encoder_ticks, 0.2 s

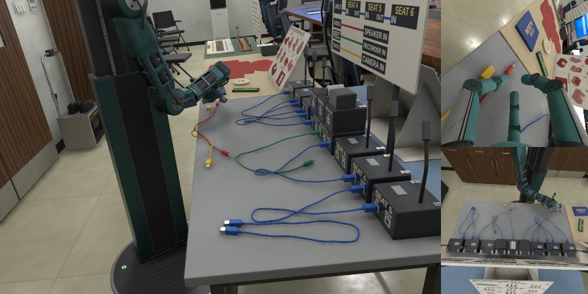R joints -107 10 96 47 -98 17, -202 399 57, -67 51 -54, 31 85 42, 30, tips 0 -23 153, 20 11 153, -20 12 152. Torso joints 648. Base. Camera 1131 -271 508, -81 40 -43, 49 87 -10
827,2167,3138,2582,937,2244,30,0,-23,153,20,11,153,-20,12,152,648,0,0,2048

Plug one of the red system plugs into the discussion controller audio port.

817,2168,3131,2581,940,2242,30,0,-23,153,20,11,152,-21,12,152,648,0,0,2048
